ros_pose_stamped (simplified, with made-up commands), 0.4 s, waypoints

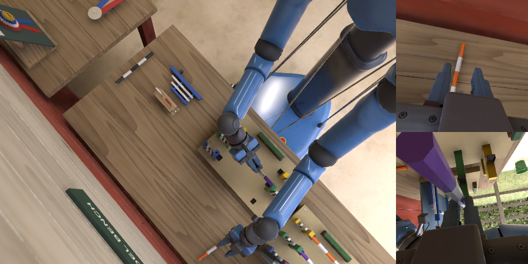R 413 215 185, -20 74 -64, -97 -26 0, 12. L 644 423 137, 65 9 -76, 22 -97 8, 34. Base. Camera 658 224 1506, -8 -16 -98, -90 44 0
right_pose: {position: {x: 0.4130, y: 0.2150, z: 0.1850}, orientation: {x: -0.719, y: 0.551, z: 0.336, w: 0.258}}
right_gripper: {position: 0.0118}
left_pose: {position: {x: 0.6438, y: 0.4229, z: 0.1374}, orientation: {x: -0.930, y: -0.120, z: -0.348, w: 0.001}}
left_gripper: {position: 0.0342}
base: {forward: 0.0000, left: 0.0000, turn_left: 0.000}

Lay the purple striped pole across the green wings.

right_pose: {position: {x: 0.4127, y: 0.2142, z: 0.1775}, orientation: {x: -0.720, y: 0.551, z: 0.335, w: 0.257}}
right_gripper: {position: 0.0000}
left_pose: {position: {x: 0.6439, y: 0.4230, z: 0.1374}, orientation: {x: -0.930, y: -0.120, z: -0.348, w: 0.001}}
